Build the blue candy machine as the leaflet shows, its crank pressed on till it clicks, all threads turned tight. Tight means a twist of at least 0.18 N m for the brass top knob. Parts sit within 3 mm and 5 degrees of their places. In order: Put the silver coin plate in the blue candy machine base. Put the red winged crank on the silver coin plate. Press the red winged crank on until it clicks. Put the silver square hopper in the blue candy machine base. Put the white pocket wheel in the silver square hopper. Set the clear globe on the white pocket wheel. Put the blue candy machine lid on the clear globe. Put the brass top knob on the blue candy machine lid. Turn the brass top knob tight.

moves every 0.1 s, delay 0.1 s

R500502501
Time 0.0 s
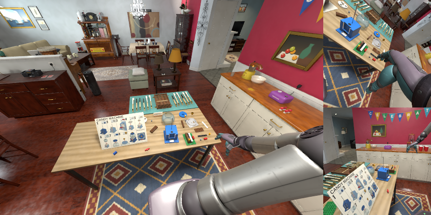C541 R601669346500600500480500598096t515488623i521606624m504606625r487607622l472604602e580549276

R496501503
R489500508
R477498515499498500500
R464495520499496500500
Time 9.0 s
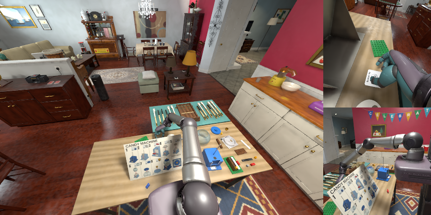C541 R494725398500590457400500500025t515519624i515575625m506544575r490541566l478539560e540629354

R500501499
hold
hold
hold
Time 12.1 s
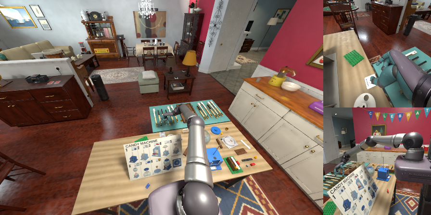C541 R505701421468582452416500555025t515519624i515575625m506544575r490541566l478539560e550625353

hold
R500502499
R500507499e498504501
R500515499e497513500
R500524499e497521501
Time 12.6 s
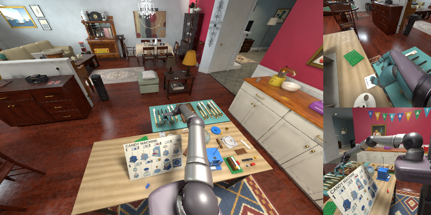C541 R505701421468582452416500555025t515519624i515575625m506544575r490541566l478539560e550624353

R500528499e498526500
R500532498e499529500
R500531499e500529500
R500529499e500528500
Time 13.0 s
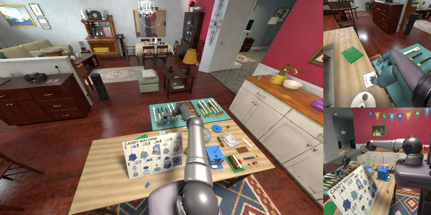C541 R505703421468582452416500555025t515519624i515575625m506544575r490541566l478539560e549626353

R500528499e500527500
R500529499e499527500
R500527499e500526500
R500522499e501521500
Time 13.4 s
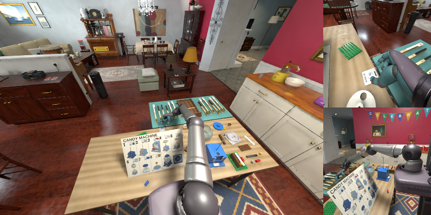C541 R505702421468582452416500555025t515519624i515575625m506544575r490541566l478539560e549624353

hold
hold
R500501499
hold
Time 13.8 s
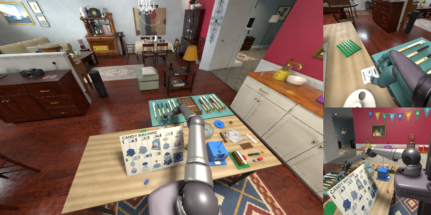C541 R505700421468582452416500555025t515519624i515575625m506544575r490541566l478539560e549623353

hold
hold
hold
R499506496
R496511493
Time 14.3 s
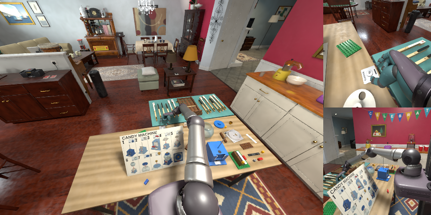C541 R505701421468582452416500555025t515519624i515575625m506544575r490541566l478539560e549624353

R494517489
R492520487
R493519487
R494516490
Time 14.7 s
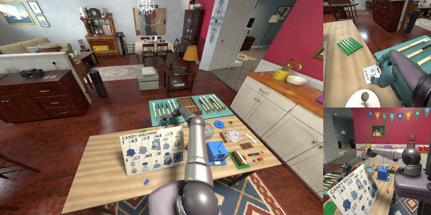C541 R503706417468582452416500555025t515519624i515575625m506544575r490541566l478539560e550624353

R497510494
hold
R499502498
Rt500505500i500495500
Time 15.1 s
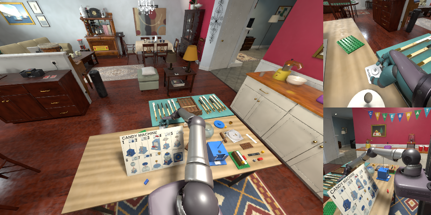C541 R502709416468582452416500555025t515519624i515575625m506544575r490541566l478539560e551624353

hold
R500501499i500495500
Rt499504500i500495500
Ri500495500
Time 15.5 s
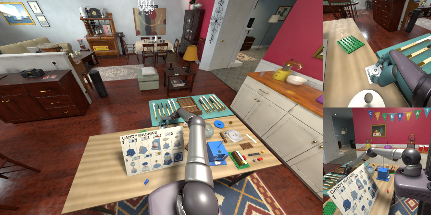C541 R502709416468582452416500555019t516523624i515570625m506544575r490541566l478539560e551624353

Rt499503500i500495500
Rt499504500i500495500
Ri500495500
Rt499504500i499499500
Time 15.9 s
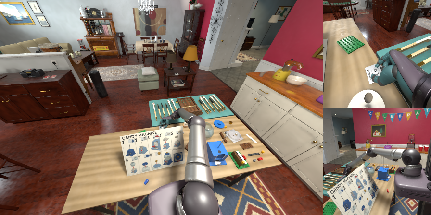C541 R502709416468582452416500555013t516527624i515565626m506544575r490541566l478539560e551624353

Rt500501500i500497499
Rt500508498i501490497m500500498r500500499l501500498
Rt501516495i503482494m500500497r500500497l501500497
Rt501521493i504478492m500500497
Rt501517495i503482494m500500497r500500497l501500497
Rt500510497i502488496m500500497r500500497
Rt500507498i501490497m500500497l501500497
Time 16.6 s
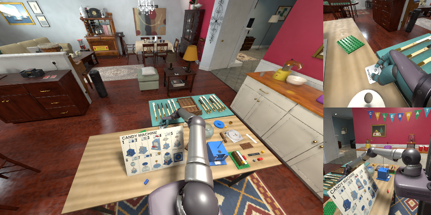C541 R502709416468582452416500555010t516529624i516564625m506544570r490540562l479539556e551624353

Rm500500497r500500497
Rt500509498m500500497l500500498
Ri501491498m500500497r500501497l500500498
R500496499
R500488499m500500497r500501498l500501498
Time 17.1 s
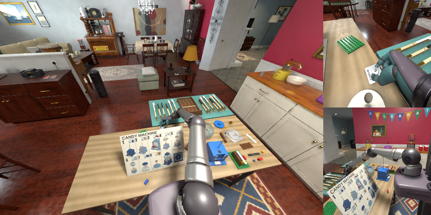C541 R502709416469582452416500555011t516528624i516563625m507544566r490541559l479539553e551624353

R500473499
R500456500m500501498r500501498
R501439500
R501427499t502511497i502488496m500501499r499501499l500501499
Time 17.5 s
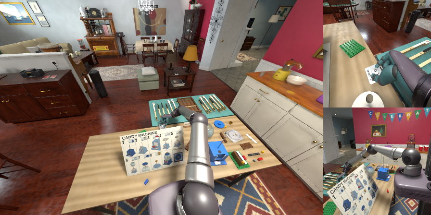C541 R502699415468582452416500555011t515528624i515564626m507544564r490542557l479540552e552617352

R500424499t502513496i502486495r499501499
R500429499t502515496i502484495l500501500
R500442499t502518495i503483494l500501500
R500457499t502520494i503481493r500501500
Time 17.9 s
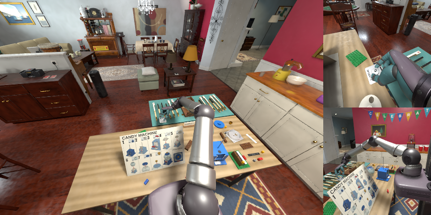C541 R502675416469582452416500555011t515528624i515563625m507545563r490543556l478541551e554599349

R500473499t502521494i503480493
R500487499500500500500
hold
hold
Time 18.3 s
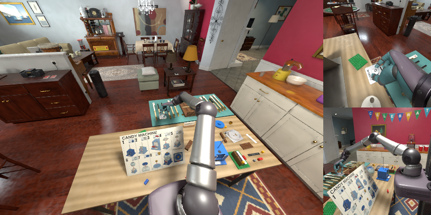C541 R502666416469582452416500555010t515529624i515563625m507545563r490543556l478542551e554593347

R500500499
hold
B500499500
B498495500
B495486500
B491475500
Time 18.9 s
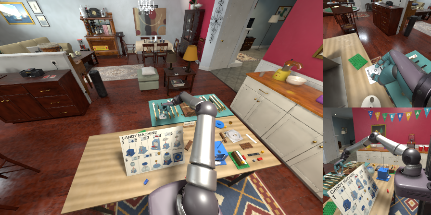C541 R502666415469582452416500555010t515529624i515563625m507545563r490543556l478542551e554592347

B488465500
B485457499
B482450499
B480444499
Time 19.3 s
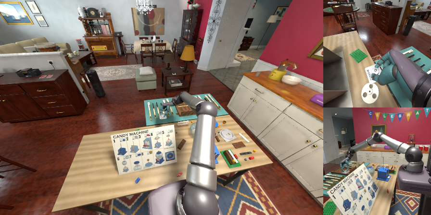C541 R502666415469582452416500555010t515529624i515563625m507545563r490543556l478542551e552592347

B479439500
B478436500
B477436499
B477437499
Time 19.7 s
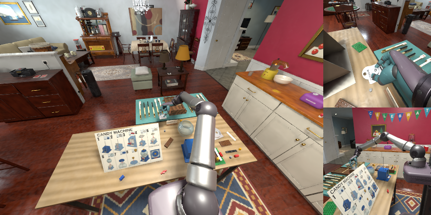C541 R502666416469582452416500555010t515529624i515563625m507545563r490543556l478542551e554592347

B478439499
B480442500
B482448500
B485455500
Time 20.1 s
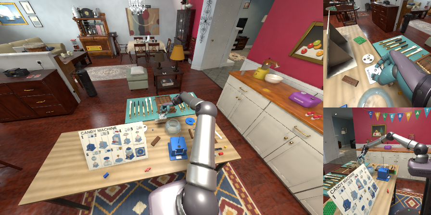C541 R502666416468582452416500555010t515529624i515563625m507545563r490543556l478542551e550592347

B487464499
B490473499
B494483500
B497492500
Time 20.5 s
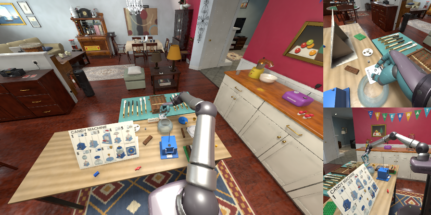C541 R501666416468582452416500555010t515529624i515563625m507545563r490543556l478542551e552593347

hold
hold
hold
hold
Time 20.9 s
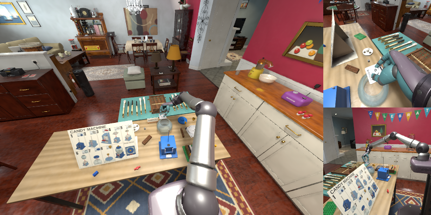C541 R502666416469582452416500555010t515529624i515563625m507545563r490543556l478542551e554592347

R499495498504500499500
R494490498508500497500
R483484496516500495500
R470483493522501493500
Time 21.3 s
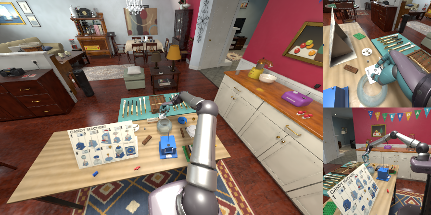C541 R501664416470585457416498555010t515529624i515563625m507545563r490543556l478542551e554590346

R454485489528501492500
R443490485532500491500
R437496480534500491500
R436500476535500492500
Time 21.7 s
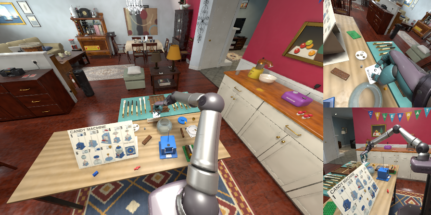C541 R486660414478597486416488553010t515529624i515563625m507545563r490543556l478542551e552574338

R441505469536500494500
R448510463536500495500
R462513454537499496500
R475514448537498498500
